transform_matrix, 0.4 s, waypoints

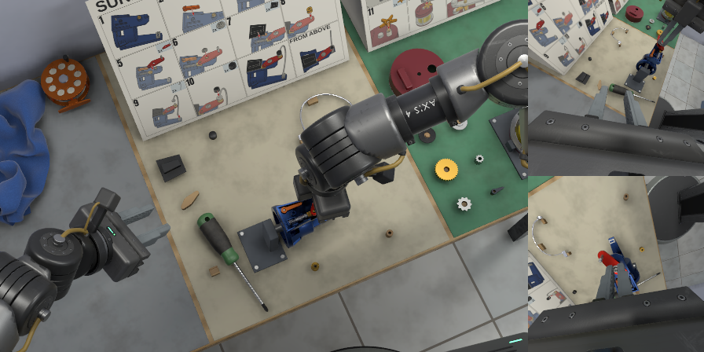R 459 -13 155, 1 -1 -100, -99 12 -1, 7. L 504 247 213, 24 -66 -71, -94 -34 0, 30. Base. Camera 152 192 1372, 29 -10 -95, -36 -93 -1
right matrix: -0.122 -0.993 0.011 0.459 -0.993 0.122 -0.006 -0.013 0.005 -0.012 -1.000 0.155; gripper: 0.007
left matrix: 0.240 -0.940 0.245 0.504 -0.667 -0.342 -0.661 0.247 0.705 -0.005 -0.709 0.213; gripper: 0.030
base: 0.000 0.000 0.000

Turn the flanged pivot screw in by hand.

right matrix: -0.240 -0.971 0.006 0.459 -0.971 0.240 0.001 -0.012 -0.002 -0.006 -1.000 0.154; gripper: 0.022
left matrix: 0.240 -0.940 0.245 0.504 -0.667 -0.343 -0.661 0.248 0.705 -0.005 -0.709 0.213
